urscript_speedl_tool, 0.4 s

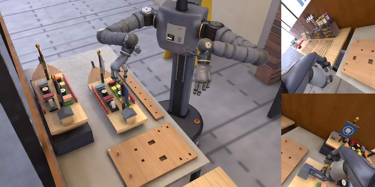R -116 903 1108, 13 97 -19, -87 2 -49, 17, tips 16 30 125, 24 61 125, 6 62 125, -10 43 56, -22 42 51. L 264 868 975, -4 100 -8, 13 8 99, 13, tips 15 -33 124, 24 -61 125, 6 -61 125, -10 -40 66, -21 -39 59. Base. Camera 1205, -1 67 74, 100 1 0

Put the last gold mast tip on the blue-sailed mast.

speedl(in_tool([0.000, 0.000, 0.000, 0.00, 0.00, 0.00]), a=5) # right
rq_move(144) # right
set_thumb([0.000, -0.039, 0.001]) # right
set_index([0.000, 0.040, 0.000]) # right
set_middle([0.000, 0.039, 0.001]) # right
set_ring([0.001, 0.001, 0.010]) # right
set_little([0.000, -0.003, 0.006]) # right
speedl(in_tool([0.000, 0.000, 0.000, 0.00, 0.00, 0.00]), a=5) # left
rq_move(219) # left
set_thumb([0.000, 0.000, 0.000]) # left
set_index([0.000, 0.000, 0.000]) # left
set_middle([0.000, 0.000, 0.000]) # left
set_ring([0.000, 0.000, 0.000]) # left
set_little([0.000, 0.000, 0.000]) # left
set_base([0.000, 0.000, 0.000])
